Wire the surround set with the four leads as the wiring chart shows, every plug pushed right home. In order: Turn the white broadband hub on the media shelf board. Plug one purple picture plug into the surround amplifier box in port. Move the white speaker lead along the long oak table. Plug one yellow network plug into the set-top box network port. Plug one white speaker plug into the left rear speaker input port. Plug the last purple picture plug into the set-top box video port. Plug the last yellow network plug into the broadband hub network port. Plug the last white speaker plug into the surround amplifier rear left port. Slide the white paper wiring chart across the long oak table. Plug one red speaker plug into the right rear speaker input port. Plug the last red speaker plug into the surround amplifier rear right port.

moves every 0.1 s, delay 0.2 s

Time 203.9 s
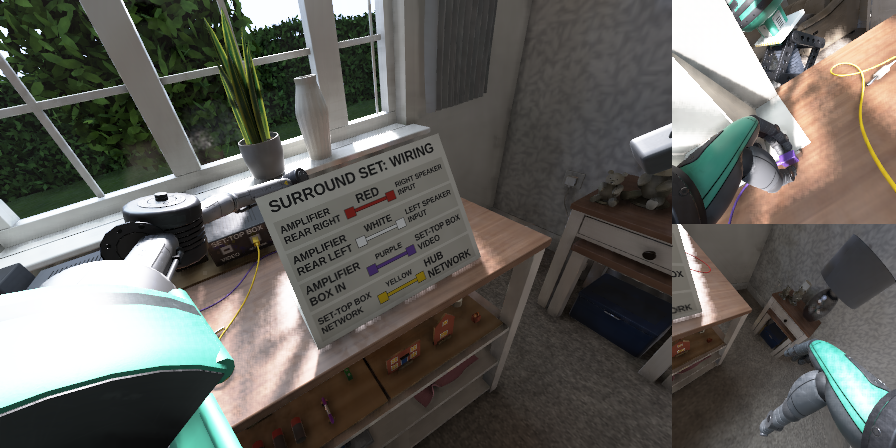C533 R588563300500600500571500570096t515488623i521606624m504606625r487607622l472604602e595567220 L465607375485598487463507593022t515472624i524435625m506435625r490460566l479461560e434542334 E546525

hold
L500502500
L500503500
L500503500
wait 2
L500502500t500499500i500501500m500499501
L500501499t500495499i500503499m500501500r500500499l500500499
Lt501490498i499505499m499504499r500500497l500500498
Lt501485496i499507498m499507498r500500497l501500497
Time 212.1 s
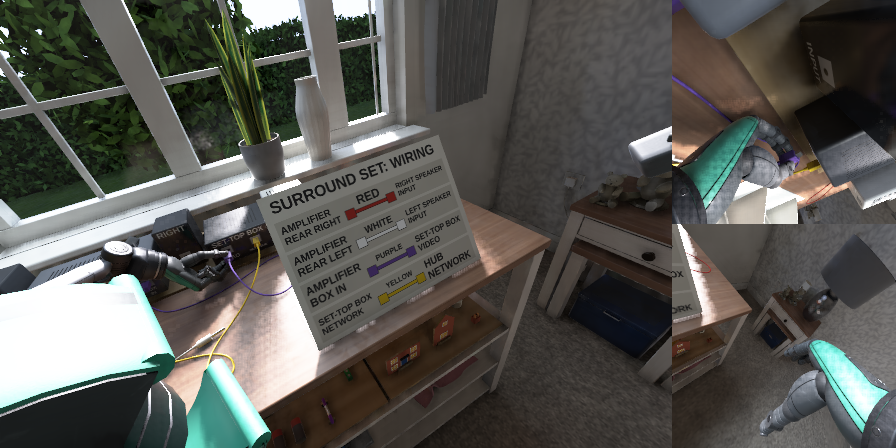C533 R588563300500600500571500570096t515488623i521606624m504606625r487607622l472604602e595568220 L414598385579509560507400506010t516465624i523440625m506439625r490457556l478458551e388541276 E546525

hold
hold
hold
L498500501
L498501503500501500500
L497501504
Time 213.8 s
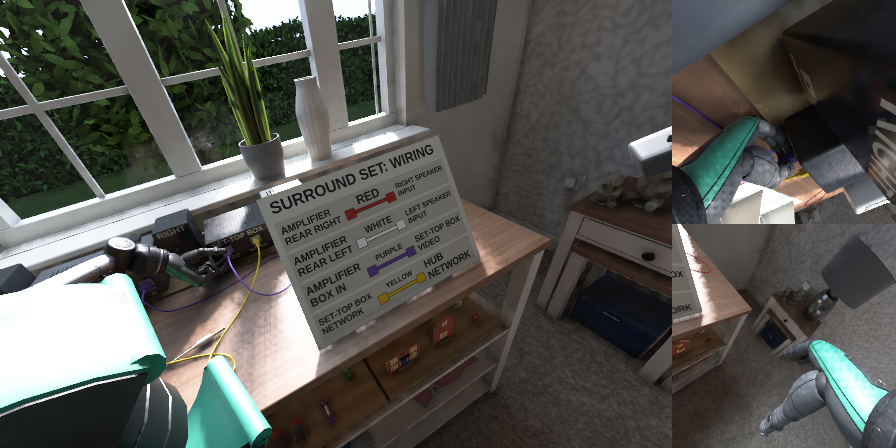C533 R588563300500600500571500570096t515488623i521606624m504606625r487607622l472604602e595568220 L412598389580509560507400506009t514464623i523441625m506440625r490457556l478458551e389542281 E546525

L498499502499499503500
L498498502499499503500
hold
L499498503500500502500
L500498503500500502500
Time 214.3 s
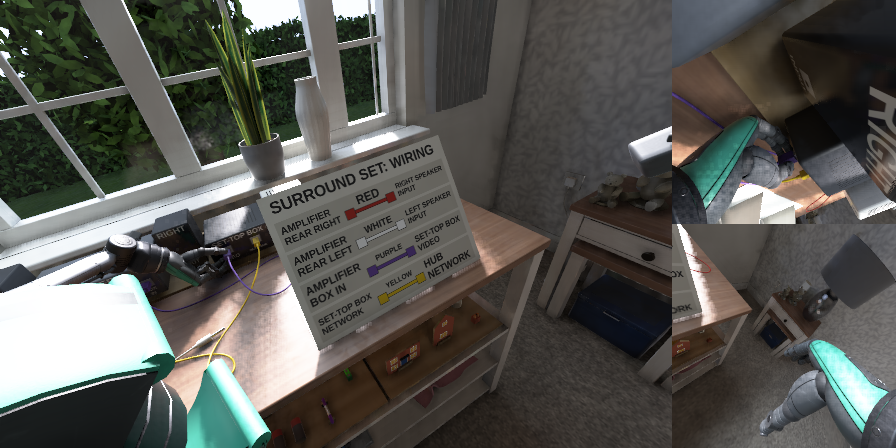C533 R588563300500600500571500570096t515488623i521606624m504606625r487607622l472604602e595568220 L412598389579513560511401508009t514464623i523441625m506440625r490457556l478458551e389541282 E546525

L500499503
L500499503500499501500
L499500503
hold
L498500502t505486495
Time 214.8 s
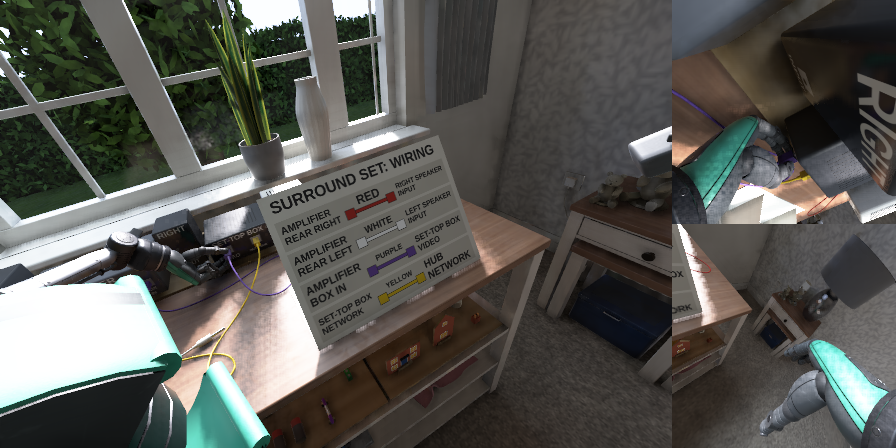C533 R588563300500600500571500570096t515488623i521606624m504606625r487607622l472604602e595568220 L412598390579516559513401509009t514464623i523441625m506440625r490457556l478458551e389539282 E546525

L497499502
hold
L498498502
L499497503
hold
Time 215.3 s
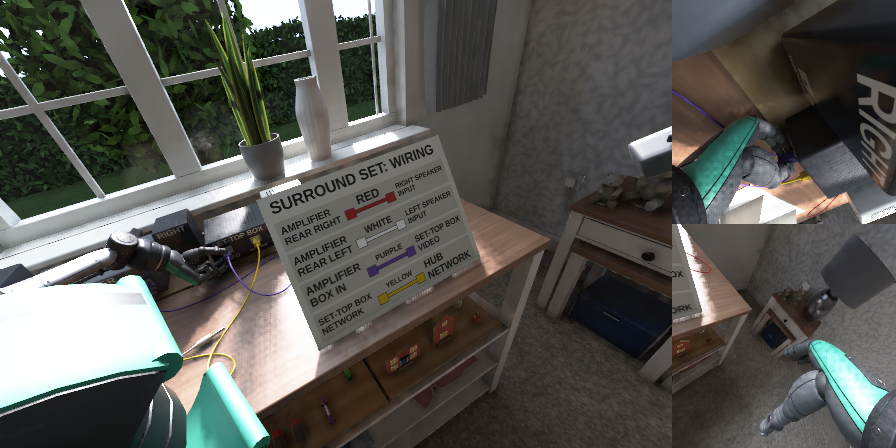C533 R588563300500600500571500570096t515488623i521606624m504606625r487607622l472604602e595568220 L412598390579516559513401509009t514464623i523441625m506440625r490457556l478458551e389539282 E546525

L499499503
L499500503
hold
hold
L500500500
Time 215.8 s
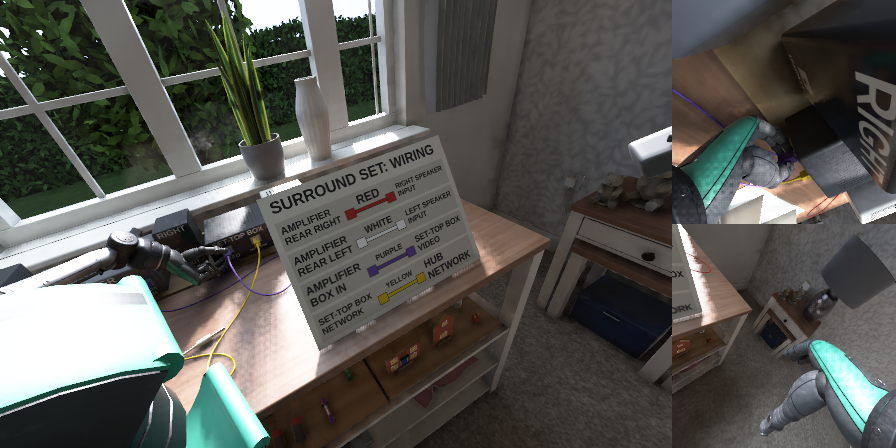C533 R588563300500600500571500570096t515488623i521606624m504606625r487607622l472604602e595568220 L412598390579516559513401509009t515464623i523440625m506440625r490457556l478458551e389539282 E546525

L501500498501501499500
L500500498501503498500
L500501499501505498500t504488496i499507498m500506497
L501500500501504498500t503491497i499506498m500504498
L501500500
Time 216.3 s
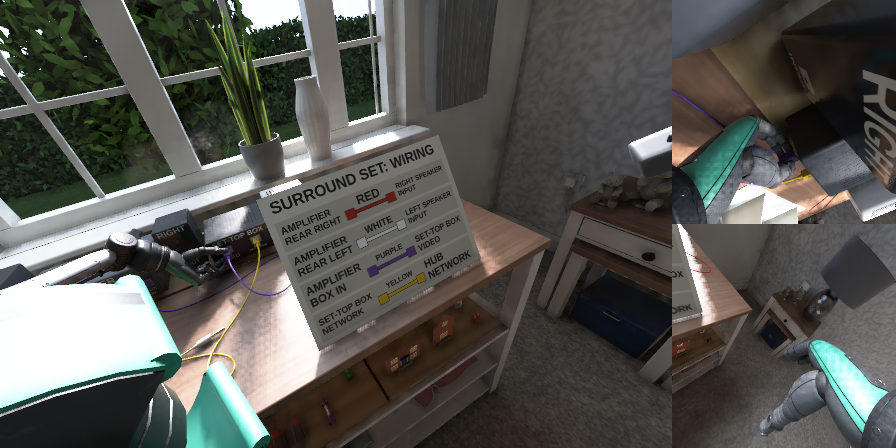C533 R588563300500600500571500570096t515488623i521606624m504606625r487607622l472604602e595568220 L413598389580515558512401508009t517464623i523440625m506440624r490457556l478458551e389540282 E546525

Lt501490497
hold
hold
L500499499501500501500
L500499499502500502500
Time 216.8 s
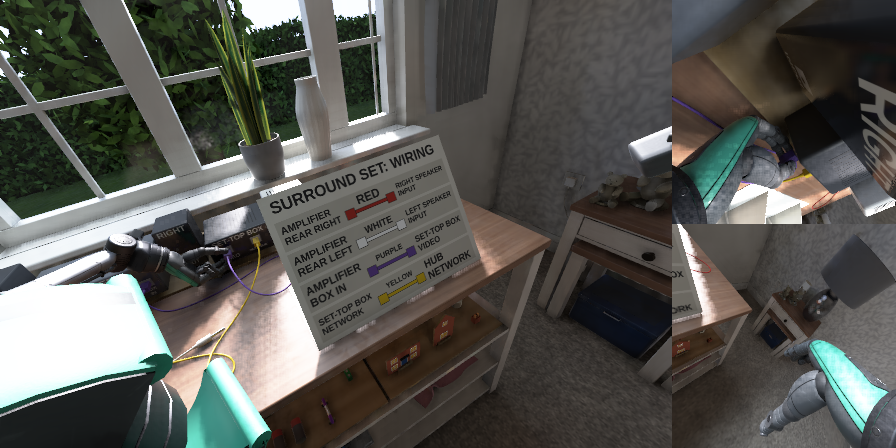C533 R588563300500600500571500570096t515488623i521606624m504606625r487607622l472604602e595568220 L413599389582513555511401507009t517465624i524440625m506441624r490457556l478458551e389541283 E546525

L500499499503501502500
L500499500503501501500
L499499501
L499499502
L499500501
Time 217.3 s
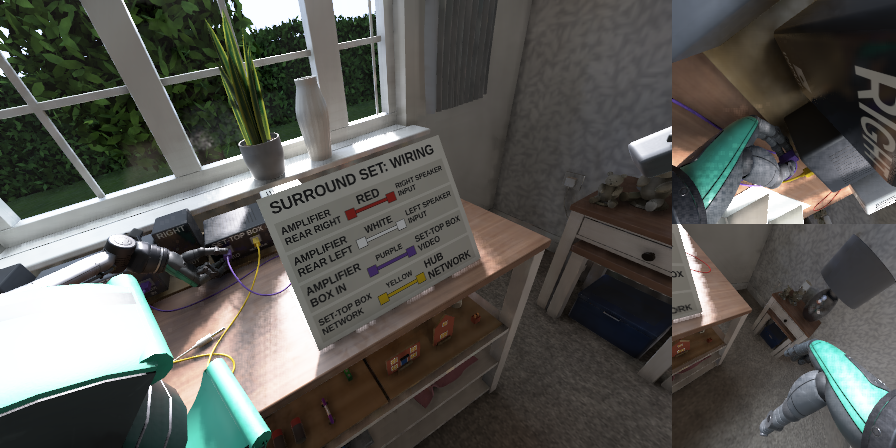C533 R588563300500600500571500570096t515488623i521606624m504606625r487607622l472604602e595568220 L413598389582512555513401503009t517465624i524440625m506441624r490457556l478458551e389541281 E546525

hold
L500501501
Lt500490497m500503499
L500499501
L500499501
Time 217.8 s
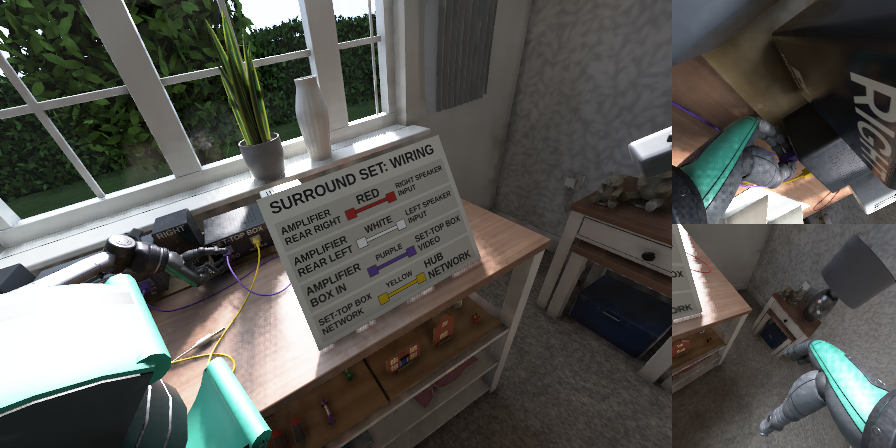C533 R588563300500600500571500570096t515488623i521606624m504606625r487607622l472604602e595568220 L413599389582512555513401503009t517465624i523440625m506441624r490457556l478458551e389542282 E546525

L500499502
L499499502t500489496
Lt501487496i499507498m499504498
Lt501486495i499508497m499505497
Lt501485495i499509497
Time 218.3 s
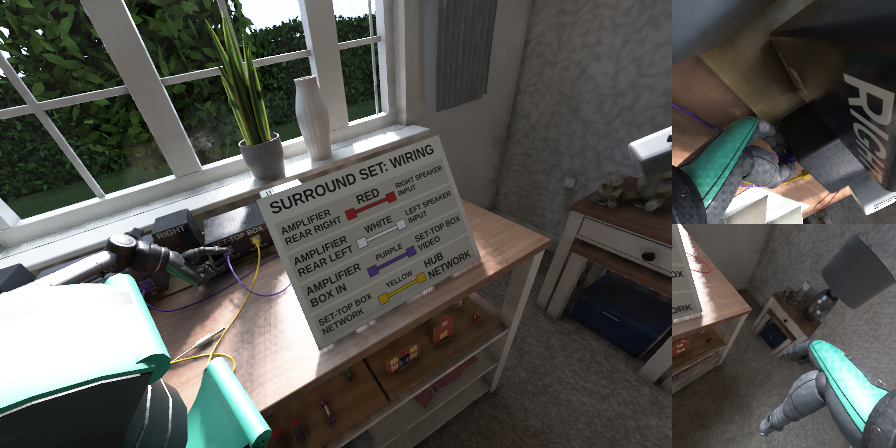C533 R588563300500600500571500570096t515488623i521606624m504606625r487607622l472604602e595568220 L412599390583512555513401503009t516465624i523440625m507441624r490457556l478458551e389542283 E546525

Lm500506498
L500499500
hold
L499499499
hold
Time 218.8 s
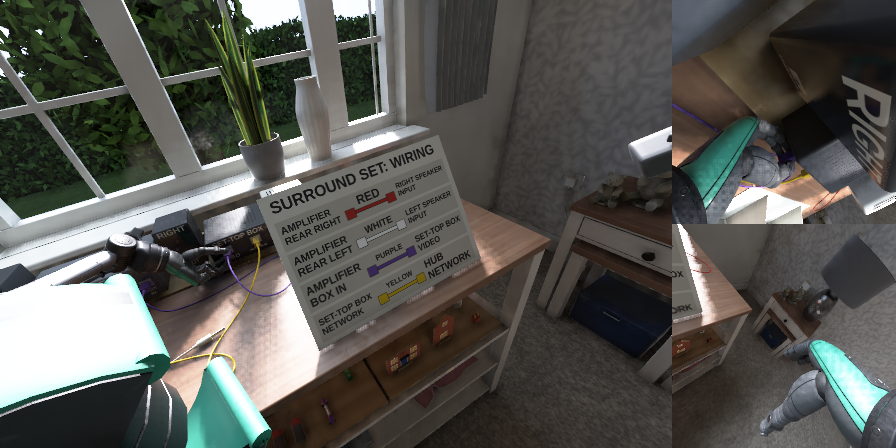C533 R588563300500600500571500570096t515488623i521606624m504606625r487607622l472604602e595568220 L412599390583512555513401503009t516464623i524440625m506440624r490457556l478458551e389542283 E546525

L499499499
L498499499
hold
L498499499
hold
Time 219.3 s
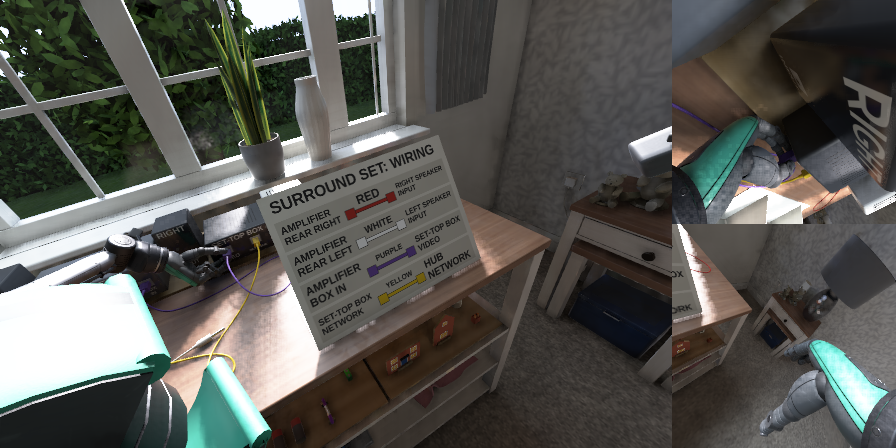C533 R588563300500600500571500570096t515488623i521606624m504606625r487607622l472604602e595568220 L412598389583512555513401503009t516464624i524439625m506440624r490457556l478458551e389541282 E546525

L499499500e500503499
L499499501e501504498
L499499501
L500499502
hold
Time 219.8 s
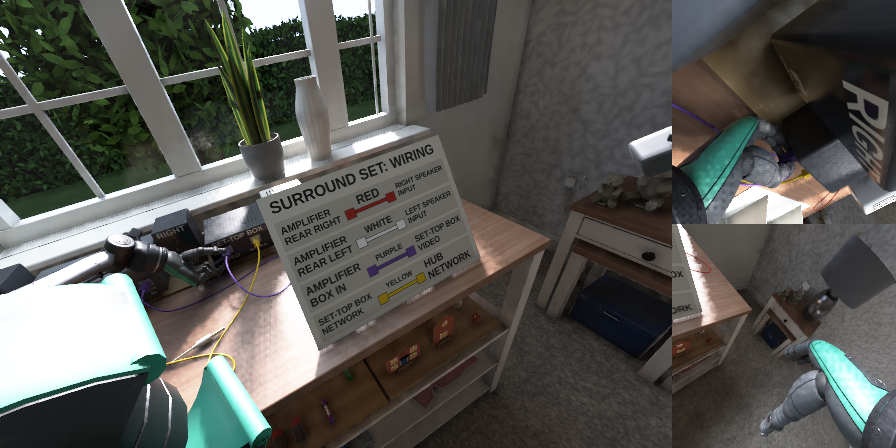C533 R588562300500600500571500570096t515488623i521606624m504606625r487607622l472604602e595567220 L412598389583512555513401503009t516464624i524439625m506440624r490457556l478458551e389542282 E546525

L499499502
hold
hold
L500499502t502482493i498512496m500508497
Lt504471486i497518493m499514493r500500501l501500501
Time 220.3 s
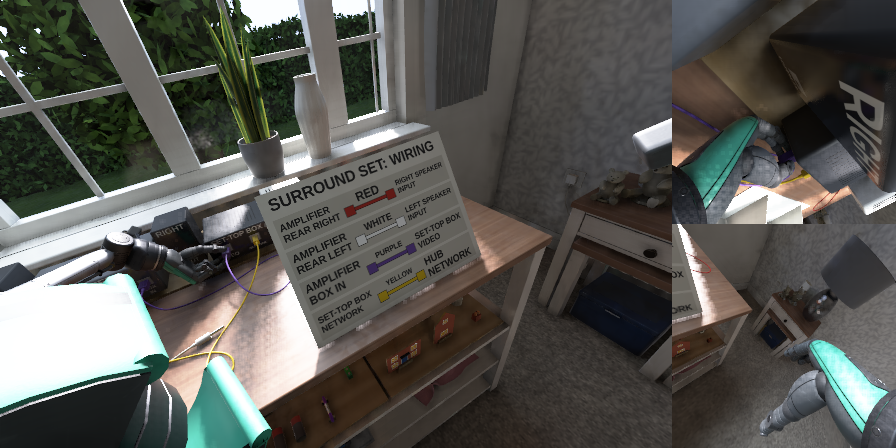C533 R587562300500600500571500570096t515488623i521606624m504606625r487607622l472604602e595567221 L411597389583512555513401503009t516464624i524439625m506440624r490457556l478458551e389541282 E546525

L500499502t505466482i496521491m499516492
L500499503t505465482i496522491m499517492r500500499
L500499504r500500499l500500499
L499499504t505465481i501521491
L499499505m499515492
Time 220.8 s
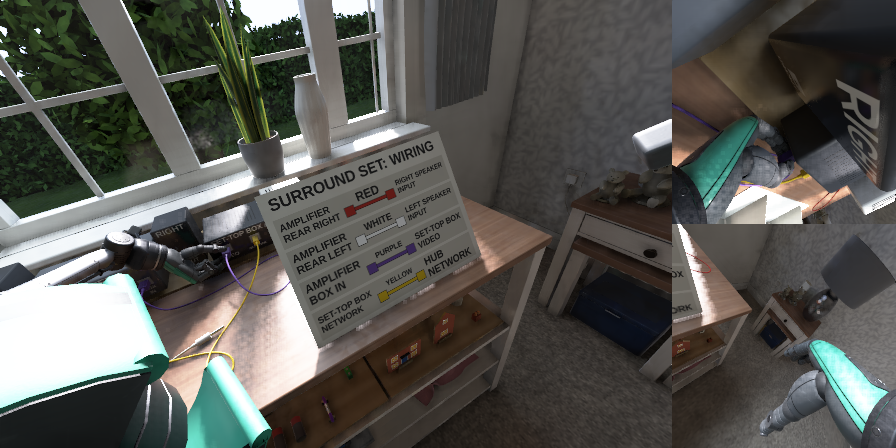C533 R587562300500600500571500570096t515488623i521606624m504606625r487607622l472604602e595567221 L411597390582512555513401503007t515463623i518440625m506442624r490457556l478458552e389541283 E546525

L499499506
L498498507
L498497508
L498497507
L498496507t506467482m499518490
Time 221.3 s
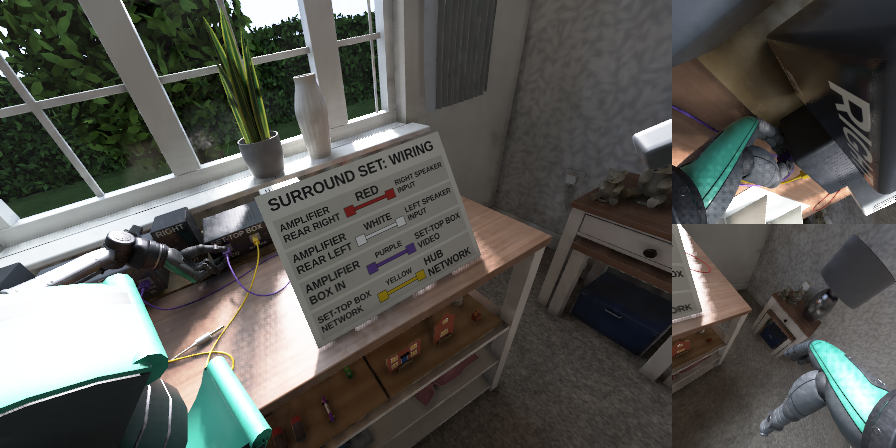C533 R587562300500600500571500570096t515488623i521606624m504606625r487607622l472604602e595567221 L411597390583513555513401503007t515462623i522439626m506440625r490457556l478458551e389541284 E546525

L497497507
hold
L498497506t505466482m495517491
hold
hold
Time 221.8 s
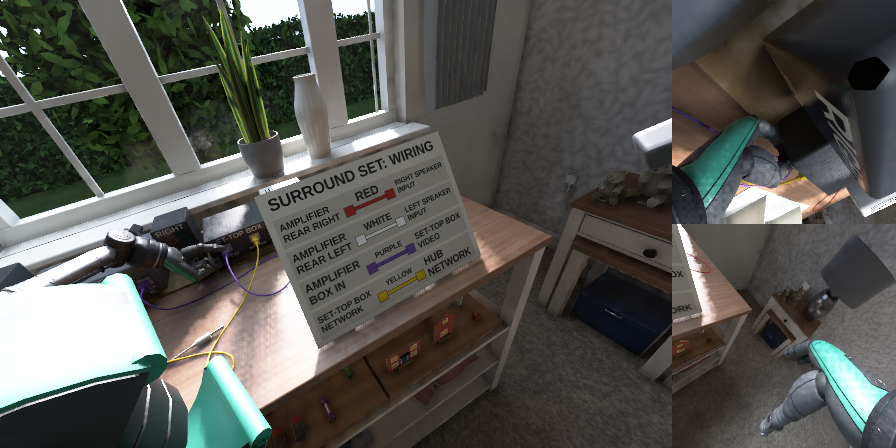C533 R587562300500600501571500570096t515488623i521606624m504606625r487607622l472604602e594567221 L411597391583513554513401504007t515462623i523440625m509440625r490457556l478458551e390541285 E546525

hold
L499498503t504473487i498517493m496514493
L500499501t503480491i499513495m497511495r500499499
L501499499t502488496i500509497m498507497
L501499497t501492498i500508498m500505498
L501499497t500495499i500506499m500504499
L502499496t499496499i499505498m500502499r500500501
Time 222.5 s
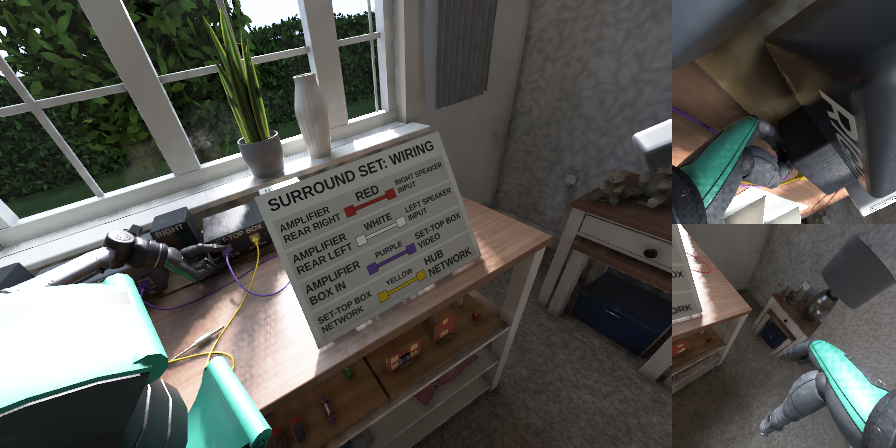C534 R587562300500600500571500570096t515488623i521606624m504606625r487607622l472604602e595567220 L411597390582512555513401503009t516463623i523439626m506440625r490456555l478458551e389541283 E546525

L502499495t498498499i499505498m500502499r500501502l501500501
L502499495t497499499i499504498m500501499r500501503l501501502
L502499496r500501503l501501503
Lt498499500i500504499r500501503l500501503
Lm499501500r500501503l500501503
